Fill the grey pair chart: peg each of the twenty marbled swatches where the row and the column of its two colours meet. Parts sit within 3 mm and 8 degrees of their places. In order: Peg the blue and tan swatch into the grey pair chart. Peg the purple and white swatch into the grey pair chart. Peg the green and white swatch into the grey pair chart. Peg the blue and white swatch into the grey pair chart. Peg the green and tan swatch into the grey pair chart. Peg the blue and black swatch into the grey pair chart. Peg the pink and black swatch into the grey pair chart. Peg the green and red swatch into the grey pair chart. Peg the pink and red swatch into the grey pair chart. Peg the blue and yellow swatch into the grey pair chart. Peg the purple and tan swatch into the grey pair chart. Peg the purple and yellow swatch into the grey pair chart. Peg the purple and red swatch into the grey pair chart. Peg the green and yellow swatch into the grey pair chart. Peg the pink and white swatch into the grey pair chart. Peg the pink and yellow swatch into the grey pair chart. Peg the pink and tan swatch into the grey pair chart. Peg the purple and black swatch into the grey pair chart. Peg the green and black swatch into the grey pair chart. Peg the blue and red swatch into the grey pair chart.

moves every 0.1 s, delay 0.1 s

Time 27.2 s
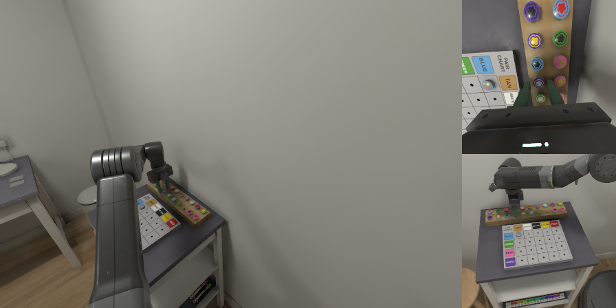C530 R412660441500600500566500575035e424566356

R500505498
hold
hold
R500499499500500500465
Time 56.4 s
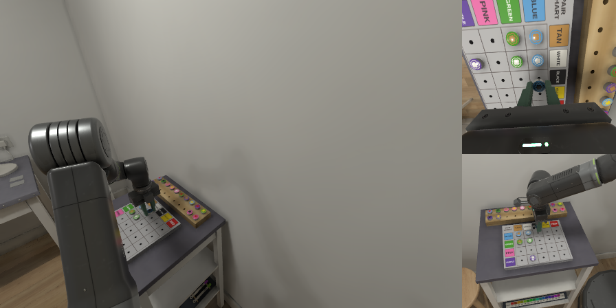C530 R409657402500600500566500575025e424539332

R500510499
R500509499
R500509499
R500505499
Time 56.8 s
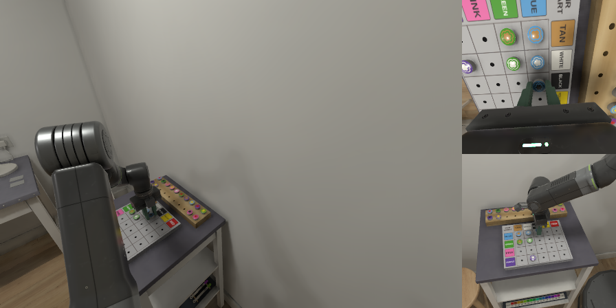C530 R409662402500600500566500575025e423542335

hold
hold
R500499499500500500510
hold
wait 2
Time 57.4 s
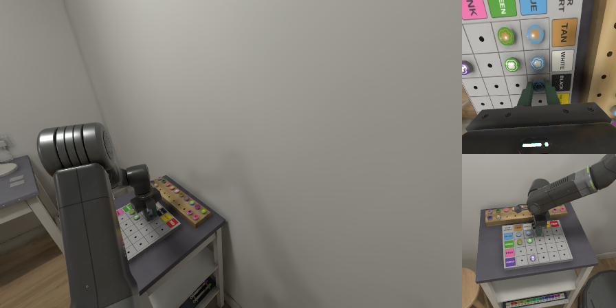C530 R409664402500600500566500575025e423542335

hold
hold
R500495499
R500487499
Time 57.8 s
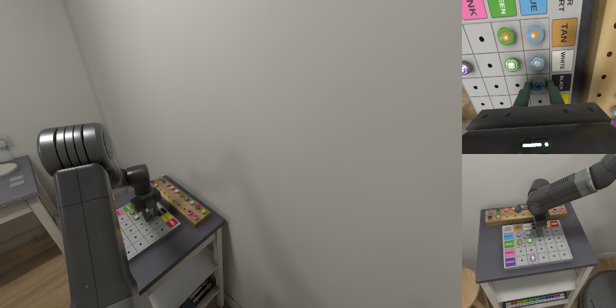C530 R409663402500600500566500575035e423542335

R506479500
R516476500
R529480502
R542489503
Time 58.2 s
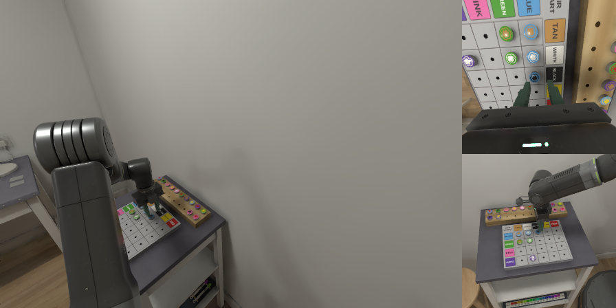C530 R414655402500600500566500575035e426539332

R550496504
R552499504
R551499504
R550500504
